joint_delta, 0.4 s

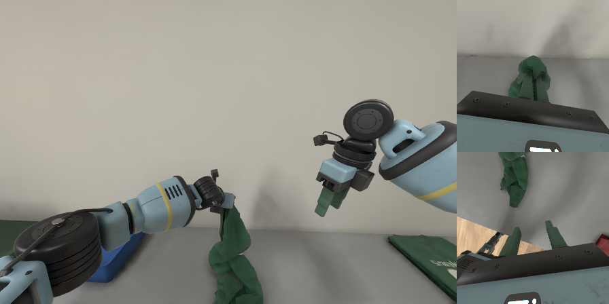R joints 103 35 -56 90 87 -115 19, 499 -210 458, 18 12 -98, 56 -83 0, 51. L joints 101 11 -94 56 -120 46 -135, 740 51 311, 75 -19 -63, -24 -97 0, 5. Torso joints 507. Base. Head 3 14. Camera 120 5 683, 97 5 -25, 5 -100 0

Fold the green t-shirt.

L492497498494500495499498 B500500500
